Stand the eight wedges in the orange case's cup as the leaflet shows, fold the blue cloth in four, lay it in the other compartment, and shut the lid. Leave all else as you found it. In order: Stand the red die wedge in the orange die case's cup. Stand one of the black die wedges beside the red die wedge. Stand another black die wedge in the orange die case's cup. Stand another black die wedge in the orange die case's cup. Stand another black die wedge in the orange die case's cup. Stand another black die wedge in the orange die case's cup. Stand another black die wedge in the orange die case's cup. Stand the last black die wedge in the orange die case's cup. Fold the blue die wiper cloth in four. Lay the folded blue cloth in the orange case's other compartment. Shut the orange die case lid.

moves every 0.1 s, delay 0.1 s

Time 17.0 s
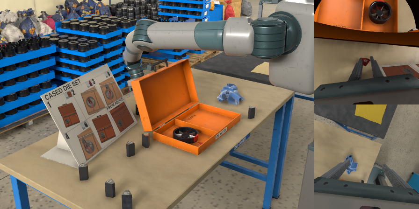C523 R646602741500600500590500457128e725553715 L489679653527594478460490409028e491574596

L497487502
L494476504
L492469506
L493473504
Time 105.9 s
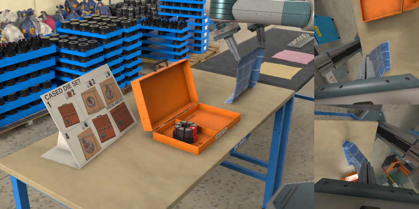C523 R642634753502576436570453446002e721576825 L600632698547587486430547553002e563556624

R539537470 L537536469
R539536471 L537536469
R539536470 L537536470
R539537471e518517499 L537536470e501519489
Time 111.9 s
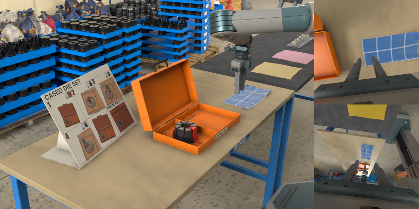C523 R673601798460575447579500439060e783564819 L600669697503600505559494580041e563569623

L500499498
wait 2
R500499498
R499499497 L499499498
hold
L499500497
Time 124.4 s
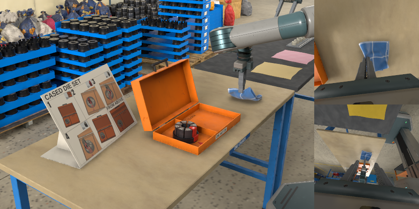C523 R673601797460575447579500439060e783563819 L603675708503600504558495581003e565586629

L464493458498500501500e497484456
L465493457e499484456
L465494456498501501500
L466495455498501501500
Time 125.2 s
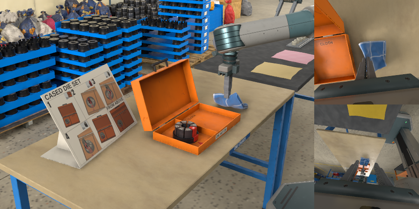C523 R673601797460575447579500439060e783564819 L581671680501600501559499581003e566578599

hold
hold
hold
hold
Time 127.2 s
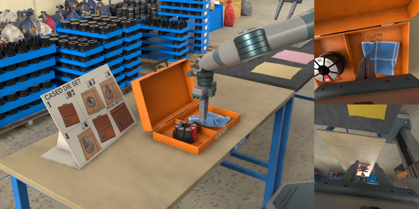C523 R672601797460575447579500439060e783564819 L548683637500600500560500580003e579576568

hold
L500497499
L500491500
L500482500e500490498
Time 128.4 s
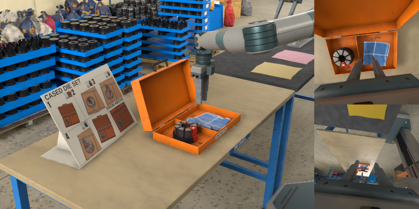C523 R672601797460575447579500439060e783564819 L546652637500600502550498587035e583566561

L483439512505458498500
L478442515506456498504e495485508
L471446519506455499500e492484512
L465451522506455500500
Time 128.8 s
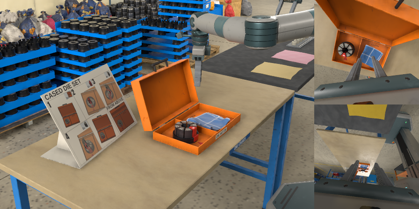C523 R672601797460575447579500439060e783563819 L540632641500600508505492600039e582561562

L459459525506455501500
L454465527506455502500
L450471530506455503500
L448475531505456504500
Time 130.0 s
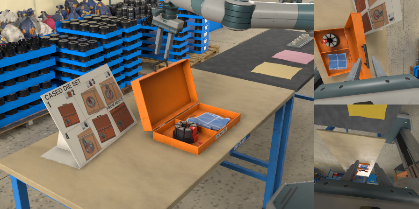C523 R672601797460575447579500439060e783564819 L503613662483598512421479558039e569554588

hold
hold
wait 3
L502499500
hold
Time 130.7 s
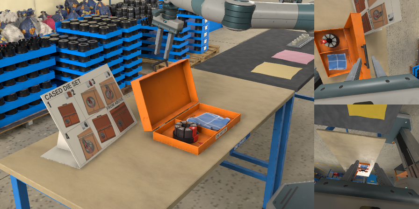C523 R672601797460575447579500439060e783564819 L503613662483598512421479558039e569554588

hold
hold
hold
L498513500
L496525501500500499500
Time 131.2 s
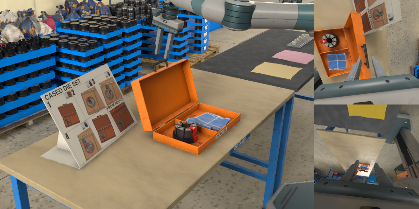C523 R672601797460575447579500439060e783564819 L503614663483598513421479558039e569554588

L495530501
L495525502
L497516501
L499508500
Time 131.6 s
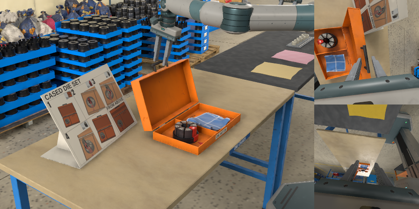C523 R672601797460575447579500439060e783564819 L501623663484598512421480558039e568558590

hold
hold
hold
L501500500500500500461
hold
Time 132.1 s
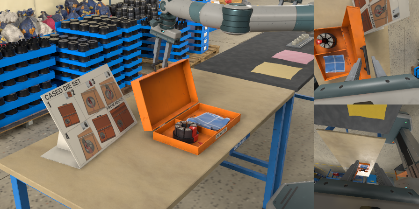C523 R673601797460575447579500439060e783564819 L501624663484598512421480558039e568558590

L501499500
hold
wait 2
L504497497
L508495493
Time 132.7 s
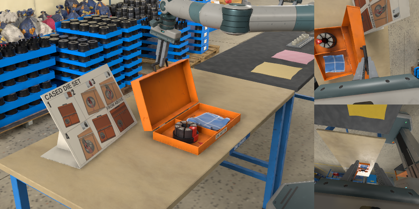C523 R672601797460575447579500439060e783564819 L501624663484598512421480558011e568558590

L518491487
L529487478
L541486470
L549487463
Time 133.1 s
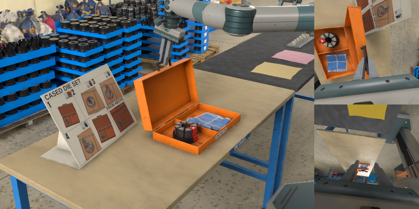C523 R672601797460575447579500439060e783564819 L508621658483598513421478558012e572558581

L555492459
L558498456
L559505455
L560511454
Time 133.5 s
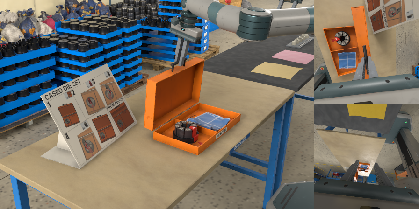C523 R673601797460575447579500439060e783564819 L526619645483598513421478557011e581559563

L559518455
L558525455
L556532457
L553538459
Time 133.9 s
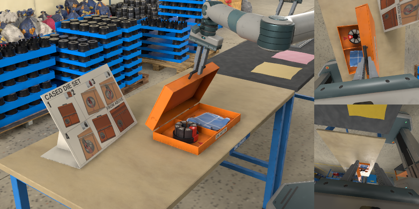C523 R673601797460575447579500439060e783564819 L545626631483598513421479558011e595562547

L549544462
L545549465
Re498499501 L541553468e535506474
L536556471e530505480
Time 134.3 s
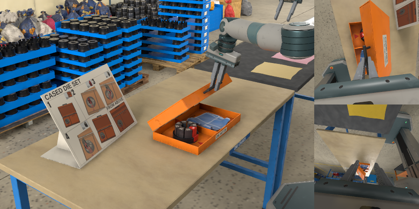C523 R673601797460575447579500439060e783564819 L560641620483598513421479558011e609564536

L531557475e521505487
L525557479e512503494
L520555483
L516551486
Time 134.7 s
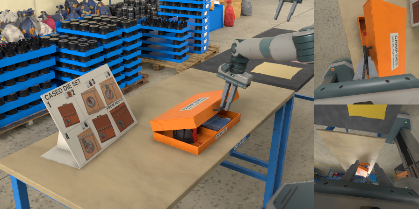C523 R673601797460575447579500439060e783563819 L569660614483598513421479557012e614566532

L511545490
L508537492
L505529494
L503521495
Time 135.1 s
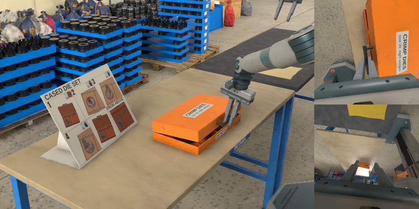C523 R672601797460575447579500439060e783563819 L572673612483598513421479558011e612566533

L502515496
L502509497
L501505497499500500511
hold
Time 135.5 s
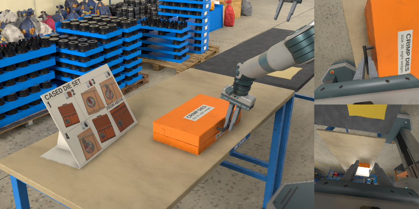C523 R672601797460575447579500439060e783563819 L573677611484598513421479558023e610566534

hold
hold
L501493499
L503482498
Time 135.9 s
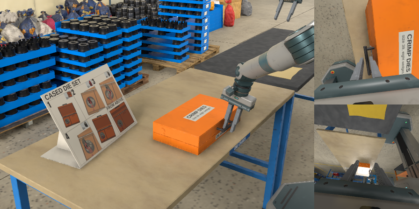C523 R672601797460575447579500439060e783563819 L573677611483598512421479558022e610566535

L504465496499500499500
L504450494498500498500
L500440494496500495517e517498490
L493436494494500492500
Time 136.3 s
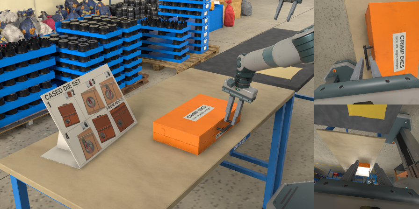C523 R673601797460575447579500439060e783563819 L574663609485598511421482558037e617565531

L487434495492501489523
L483434497491501488500
L486445498492501489500
L491464499
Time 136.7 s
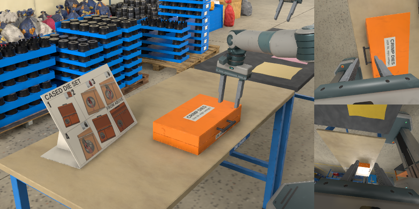C523 R672601797460575447579500439060e783563819 L569643608497600502420496559060e613564533

hold
hold
hold
hold
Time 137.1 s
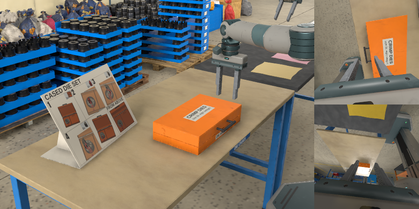C523 R673601797460575447579500439060e783563819 L568638608500600500420500560060e611564534

hold
hold
hold
L501500500
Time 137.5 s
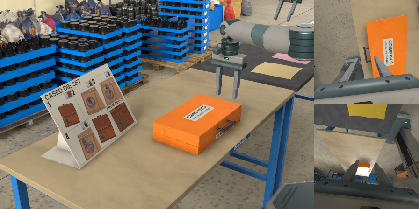C523 R672601797460575447579500439060e783563819 L568639608500600500420500560060e610564534

hold
hold
hold
hold
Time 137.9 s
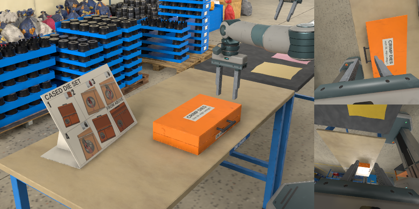C523 R672601797460575447579500439060e783563819 L568639608500600500420500560060e610564535

hold
hold
hold
hold
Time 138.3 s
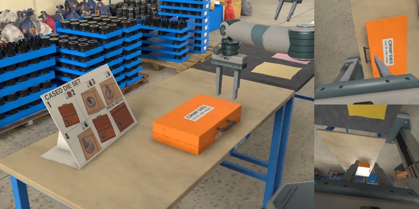C523 R672601797460575447579500439060e783563819 L568639608500600500420500560060e610564535

done
